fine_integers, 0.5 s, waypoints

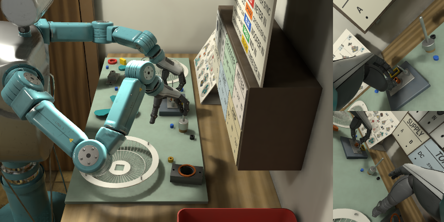R 541 -281 955, 0 0 -100, 97 26 0, 96, tips 15 -12 123, 21 106 124, 4 106 125. L 633 -18 896, 0 0 -100, -97 26 0, 21, tips 15 -29 124, 23 -65 125, 6 -65 125. Base. Camera 246 -1315 1671, 23 81 -54, 96 -26 1
54053,-28084,95519,19136,24883,0,9600,1502,-1203,12307,2122,10565,12425,404,10633,12532,63279,-1761,89635,-19134,24909,-68,2103,1514,-2896,12447,2345,-6480,12492,610,-6517,12487,0,0,0

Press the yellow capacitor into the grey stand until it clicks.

54083,-28087,95417,19143,24891,-13,9600,1500,-1198,12308,2123,10560,12426,403,10630,12534,62903,-617,93530,-19136,24917,-61,2466,1514,-2596,12447,2345,-6680,12592,610,-6717,12587,-43,-17,0
